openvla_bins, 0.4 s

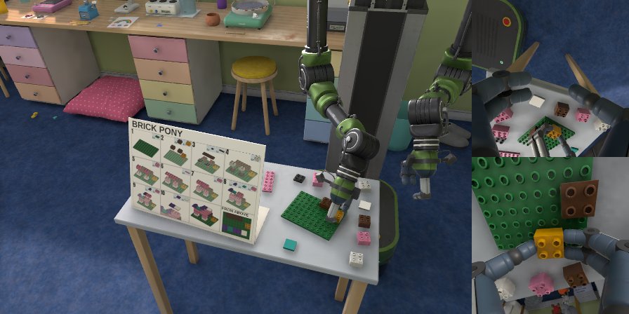R 299 178 1054, 2 78 62, 60 -51 62, 27, tips 0 -23 130, 12 21 130, -12 21 130. L 504 98 1015, 5 76 64, -4 64 -76, 43, tips 0 30 129, 12 -30 131, -12 -30 131. Base. Camera 848, -5 -76 -65

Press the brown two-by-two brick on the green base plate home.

128 132 132 128 128 128 24 128 128 128 128 128 128 128 128 128 128 128 128 128 128 128 86 128 128 128 128 128 128 128 128 128 128 128 128
